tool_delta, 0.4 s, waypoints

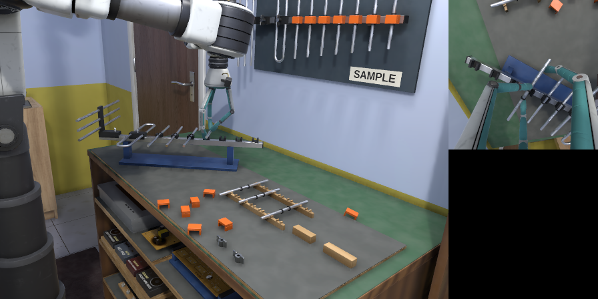R -17 319 1135, 0 100 0, -99 0 14, 74, tips 0 17 188, 49 29 200, -49 28 200. Base. Camera 453, 1 32 95, 100 -2 0

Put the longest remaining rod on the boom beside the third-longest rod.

R493504506500499497485t500507496i495492500m504492500 B500500500
